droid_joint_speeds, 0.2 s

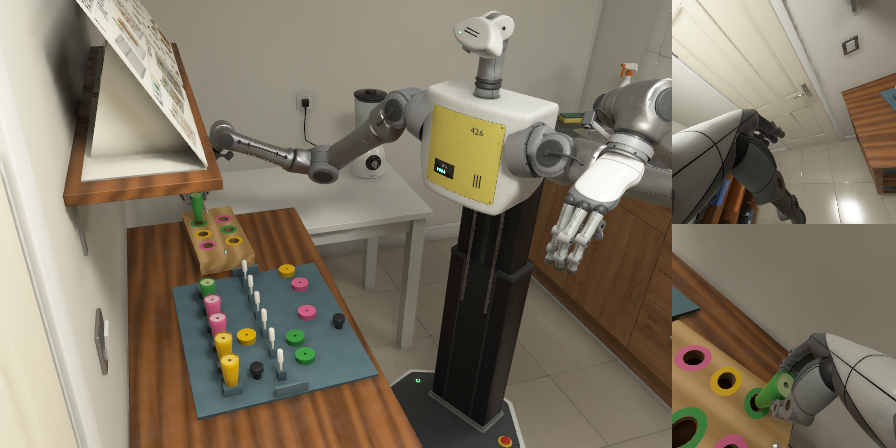R joints 5 45 36 84 43 -77 -12, 464 -774 1005, 0 0 -100, 95 -32 0, 32, tips 15 26 134, 25 74 135, 6 73 135, -11 47 60. L joints 29 93 12 117 91 -93 36, 510 482 1426, 0 0 -100, -100 0 0, 104, tips 9 10 133, 25 -112 135, 7 -113 135, -11 -113 131. Torso joints 880. Base. Camera 1328 794 1901, -60 -63 -49, -73 68 2

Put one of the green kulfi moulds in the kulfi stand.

[0.00, -0.04, -0.02, -0.09, 0.00, 0.10, -0.05, 0.83, 0.000, 0.000, 0.000, 0.000, 0.000, 0.000, 0.000, 0.000, 0.000, 0.000, 0.000, 0.000, 0.00, 0.00, 0.00, 0.00, 0.00, 0.00, 0.00, 0.00, 0.000, 0.000, 0.000, 0.000, 0.000, 0.000, 0.000, 0.000, 0.000, 0.000, 0.000, 0.000, 0.000, 0.000, 0.000, 0.00]
